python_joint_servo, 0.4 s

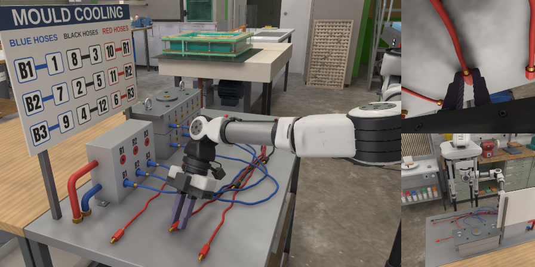R joints -80 94 103 103 -61 -82 -102, 706 355 15, 14 49 -86, -96 28 0, 15. Torso joints 589. Base. Camera 424 891 489, 35 -85 -38, -93 -38 -2
arm.servo_j([-1.391, 1.645, 1.789, 1.794, -1.062, -1.434, -1.781])
arm.gripper.move(0.015)
torso.move(0.589)
base.move(0.000, 0.000, 0.000)

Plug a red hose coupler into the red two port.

arm.servo_j([-1.419, 1.678, 1.744, 1.824, -1.096, -1.432, -1.708])
arm.gripper.move(0.000)
